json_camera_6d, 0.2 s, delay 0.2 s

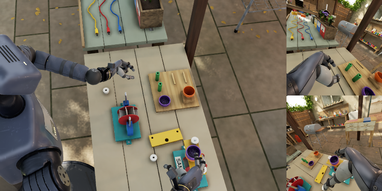R 138 235 1148, -27 -29 92, 94 -27 19, 96, tips 15 -12 123, 21 106 124, 4 106 125, -13 107 122, -28 104 102. L -53 -108 1575, 78 36 51, -5 85 -52, 16, tips 15 -25 123, 16 -68 124, 6 -44 73, -10 -40 65, -22 -39 59. Base. Camera 1403, 2 -52 -86
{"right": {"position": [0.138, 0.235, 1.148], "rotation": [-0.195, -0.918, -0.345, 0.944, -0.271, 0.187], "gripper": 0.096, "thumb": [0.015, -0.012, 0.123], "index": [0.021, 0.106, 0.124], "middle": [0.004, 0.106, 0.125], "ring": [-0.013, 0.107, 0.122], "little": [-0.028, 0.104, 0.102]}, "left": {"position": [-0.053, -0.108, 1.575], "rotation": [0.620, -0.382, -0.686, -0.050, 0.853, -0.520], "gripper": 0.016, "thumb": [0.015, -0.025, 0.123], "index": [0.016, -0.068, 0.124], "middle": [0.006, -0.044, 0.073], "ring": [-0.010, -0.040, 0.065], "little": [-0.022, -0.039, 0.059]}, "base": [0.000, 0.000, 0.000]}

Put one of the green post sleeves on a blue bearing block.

{"right": {"position": [0.138, 0.235, 1.148], "rotation": [-0.195, -0.918, -0.345, 0.944, -0.272, 0.187], "gripper": 0.096, "thumb": [0.015, -0.012, 0.123], "index": [0.021, 0.106, 0.124], "middle": [0.004, 0.106, 0.125], "ring": [-0.013, 0.107, 0.122], "little": [-0.028, 0.104, 0.102]}, "left": {"position": [0.019, -0.121, 1.621], "rotation": [0.607, -0.366, -0.705, -0.087, 0.851, -0.518], "gripper": 0.022, "thumb": [0.015, -0.021, 0.124], "index": [0.015, -0.073, 0.125], "middle": [0.006, -0.044, 0.074], "ring": [-0.010, -0.040, 0.067], "little": [-0.021, -0.039, 0.060]}, "base": [0.000, 0.000, 0.000]}
